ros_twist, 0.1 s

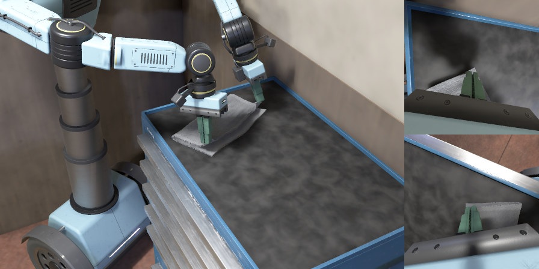R 623 -116 49, 17 -13 -98, -98 -12 -16, 2. L 640 131 49, 29 14 -95, 77 -62 15, 2. Camera 1172 -936 797, -45 66 -60, 83 56 0

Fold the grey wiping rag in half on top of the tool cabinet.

right_twist: {linear: {x: 0.007, y: -0.003, z: -0.016}, angular: {x: 0.00, y: 0.03, z: 0.04}}
right_gripper: {position: 0.004}
left_twist: {linear: {x: 0.006, y: -0.001, z: -0.016}, angular: {x: 0.00, y: -0.06, z: 0.06}}
left_gripper: {position: 0.004}
